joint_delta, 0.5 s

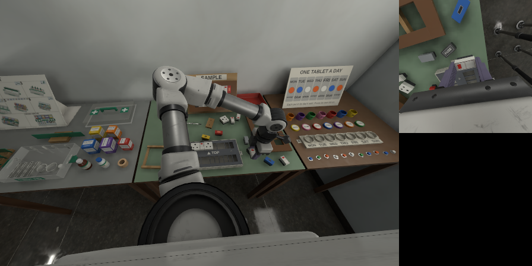R joints -15 104 103 122 85 72 -11, 536 -285 93, 0 0 -100, -100 6 0, 44. Torso joints 666. Base. Head -4 53. Camera 244 -6 650, 61 -5 -79, -8 -100 0

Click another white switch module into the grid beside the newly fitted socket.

R285517508529500486663490 B500500500 E499500
